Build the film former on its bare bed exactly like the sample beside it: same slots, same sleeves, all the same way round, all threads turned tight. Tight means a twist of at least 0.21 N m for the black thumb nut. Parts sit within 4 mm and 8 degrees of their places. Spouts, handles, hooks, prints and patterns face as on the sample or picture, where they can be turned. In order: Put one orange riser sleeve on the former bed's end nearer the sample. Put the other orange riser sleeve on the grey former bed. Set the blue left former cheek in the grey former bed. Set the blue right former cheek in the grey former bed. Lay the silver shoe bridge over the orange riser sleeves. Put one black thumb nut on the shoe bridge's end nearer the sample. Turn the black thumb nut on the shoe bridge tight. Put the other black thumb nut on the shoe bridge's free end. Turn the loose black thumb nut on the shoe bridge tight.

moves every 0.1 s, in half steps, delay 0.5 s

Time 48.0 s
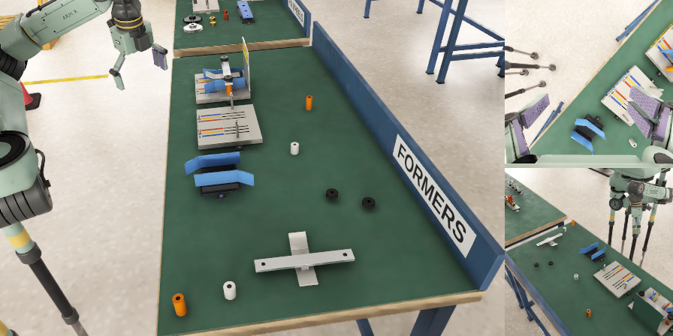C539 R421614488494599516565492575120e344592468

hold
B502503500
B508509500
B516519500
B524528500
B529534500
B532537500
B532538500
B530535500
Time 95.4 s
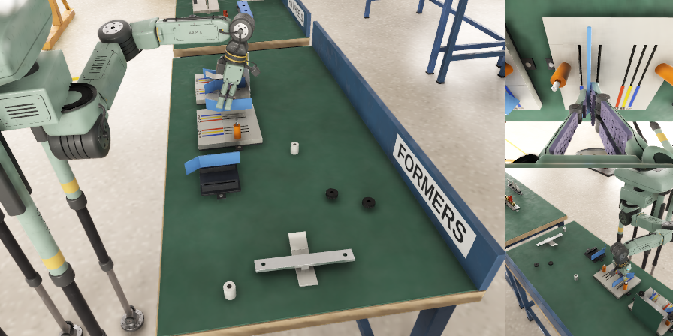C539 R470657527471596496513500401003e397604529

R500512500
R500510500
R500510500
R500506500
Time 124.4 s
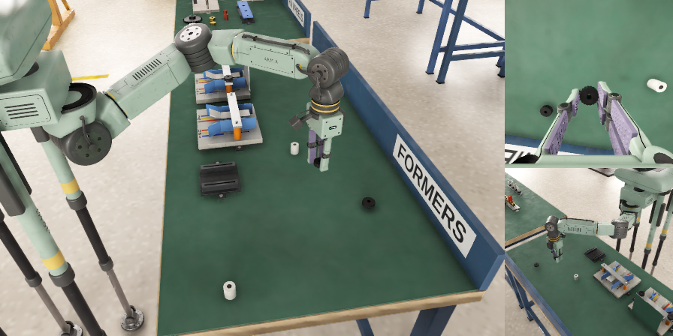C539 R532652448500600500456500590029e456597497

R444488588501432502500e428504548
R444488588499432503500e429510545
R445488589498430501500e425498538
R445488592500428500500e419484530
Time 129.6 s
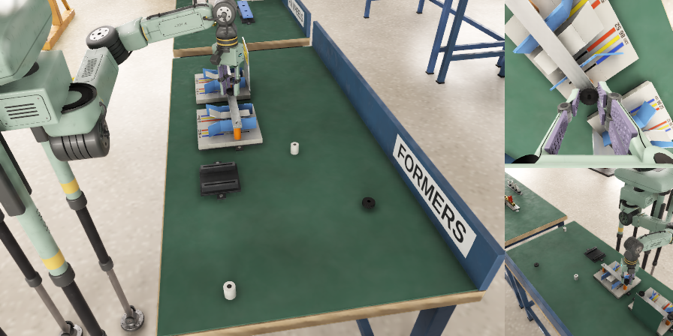C539 R475650538500600499418500557029e387608530

R500502500500598500500e500500500
R500502500500614500500e498488497
R500502500500612500500
R500502500500588500500e502512503
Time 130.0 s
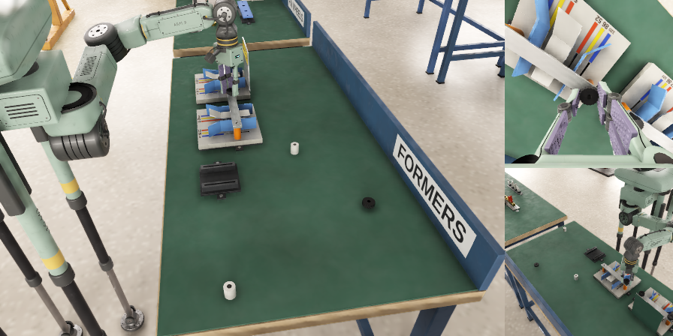C539 R475650538500600499437500578029e387606530

R500500500500560500500
R500500500500542500500
R500500500500540500500e500502500
R500500500500540500500e498486497
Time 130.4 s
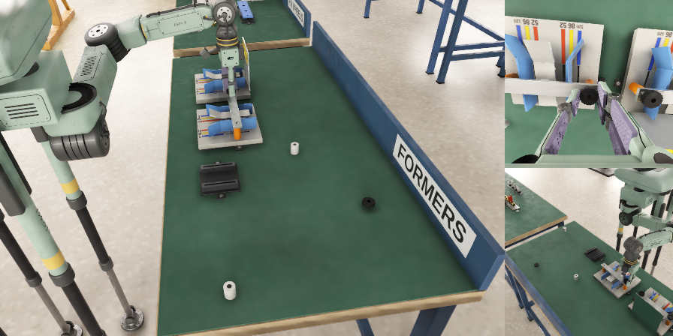C539 R475650538499600500499500600029e387606530

R500500500500544500500e494478494
R500500500500570500500e496492498
R500500500500598500500
R500500500500612500500e499512503
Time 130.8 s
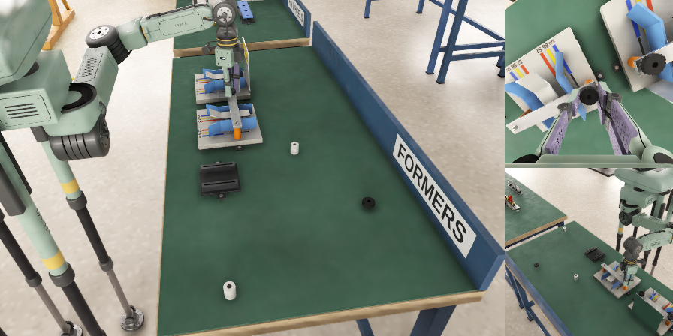C539 R475650538499600500538500593029e388608530

R500500500500616500500e496490498
R500500500500618500500e496492498
R500500500500616500500e499510503
R500500500500620500500e498504501
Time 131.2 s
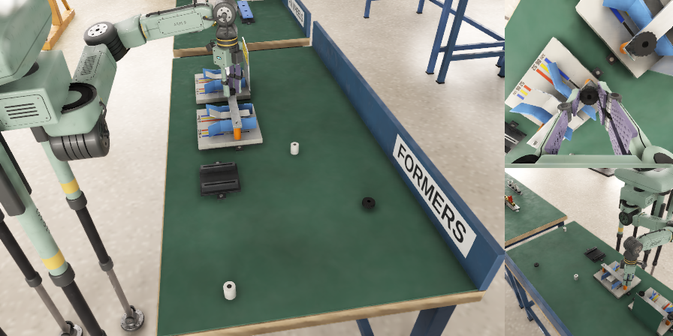C539 R475650538499600500568500573029e387606530

R500500500500620500500e496492498
R500500500500618500500e497500499
R500500500500614500500
R500498500500600500500e503520505
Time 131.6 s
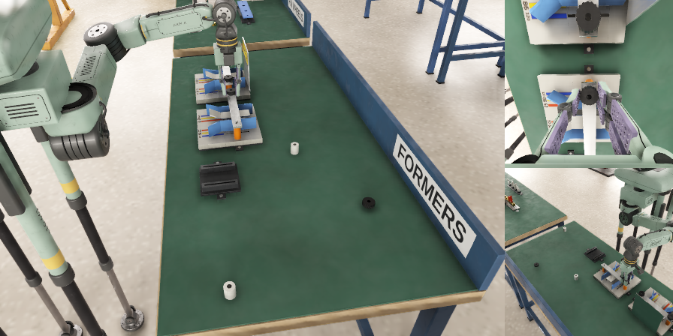C539 R475650538500600501600500492029e387607530

R500498500500574500500
R500498500500542500500
hold
hold
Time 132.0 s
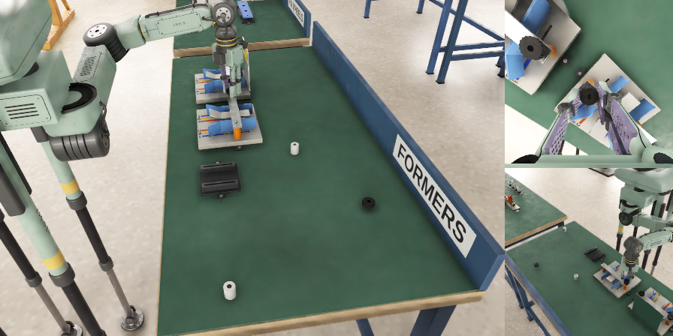C539 R475650538500600501561500421029e387608530

hold
R500498500500500500510
R500498500500500500509
hold
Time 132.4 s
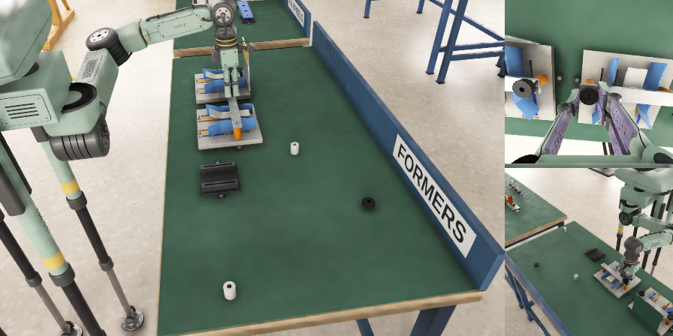C539 R475650538501600500520500402029e387610531

hold
hold
hold
R500502500500486500500e499492498
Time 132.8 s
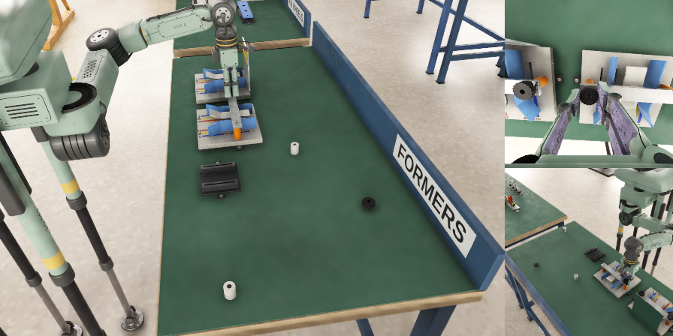C539 R475650538501600500520500402032e387610531

R500502500500464500500
R500500500500436500500e498486497
R500500500500410500500
R498498501500394500500e494478494
R500498500500392500500e496474493
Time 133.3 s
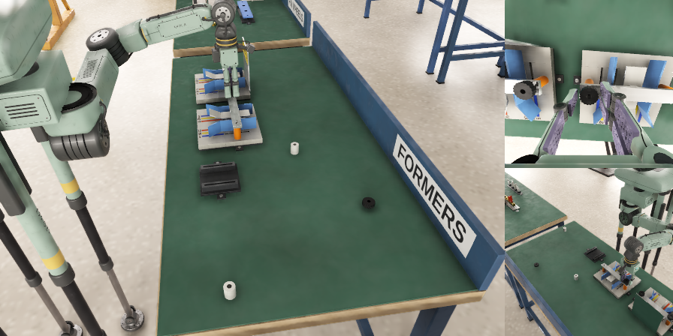C539 R475650538501600500520500402038e387610530

R500500500500388500500
R500500500500388500500e497474492
R500500500500388500500
R500498500500390500500e496470490
